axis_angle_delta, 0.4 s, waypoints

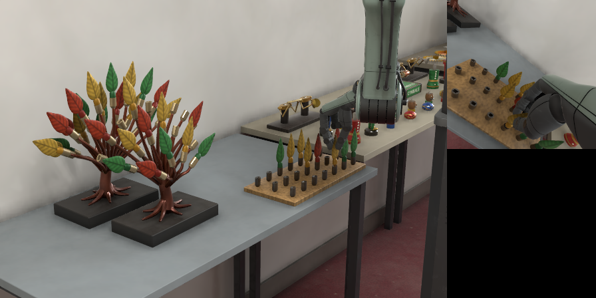R 328 -466 107, 0 0 -100, 98 -20 0, 0, tips 20 45 148, 31 65 150, 8 65 149, -14 49 74. Camera -335 1429 780, 45 -83 -33, -88 -47 -1

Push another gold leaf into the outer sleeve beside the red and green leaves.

position: 1.0 2.2 4.2; rotation: 0.90 -0.33 -0.27 9.0; gripper: 0.0; thumb: 0.1 0.8 -0.2; index: -0.1 -0.5 -0.1; middle: 0.0 -0.3 -0.1; ring: 0.0 0.1 -0.5
